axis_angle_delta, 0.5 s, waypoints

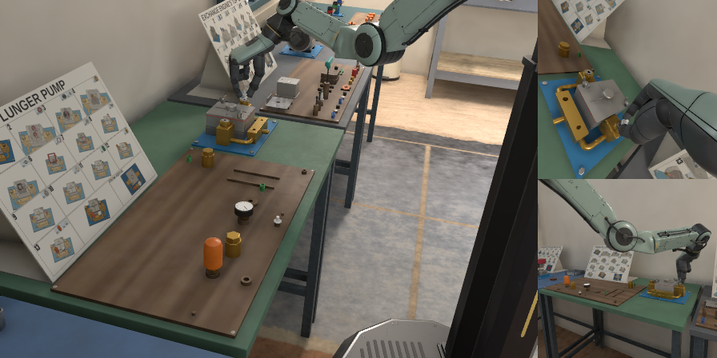R 555 -447 898, 3 1 -100, 97 25 3, 2, tips 19 42 149, 21 72 150, 8 53 79, -13 50 69. Base. Camera 496 1088 1458, -2 -88 -48, -100 -1 6

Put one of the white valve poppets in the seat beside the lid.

position: -0.1 0.0 -0.6; rotation: 0.55 -0.83 -0.10 0.2; gripper: 0.0; thumb: 0.1 0.7 -0.2; index: 0.1 -0.7 -0.2; middle: 0.0 0.0 0.0; ring: 0.0 0.0 0.0
base: 0.0 0.0 0.0
